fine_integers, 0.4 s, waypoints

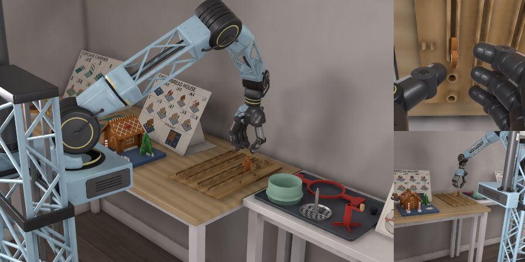R 806 65 126, -1 9 -100, -13 99 9, 28, tips 0 -27 176, 30 24 178, 0 24 178, -30 24 178. Camera -540 -1314 908, 58 73 -35, 79 -62 1
80613,6495,12635,1979,-31251,-1393,2766,0,-2680,17601,3034,2409,17806,0,2416,17762,-3034,2411,17808

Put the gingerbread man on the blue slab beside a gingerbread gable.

80595,6116,8319,1984,-31341,-1289,2740,0,-2646,17593,3034,2360,17797,0,2423,17757,-3034,2362,17799
